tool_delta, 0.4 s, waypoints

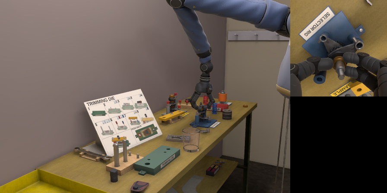R 329 485 1785, -9 99 6, -96 -7 -25, 17, tips 0 -21 158, 15 17 160, -15 20 160. Base. Camera 573, -1 22 98, 100 3 0

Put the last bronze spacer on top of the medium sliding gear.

R500500504500500500485t500506497i500494497m500493496 B500500500
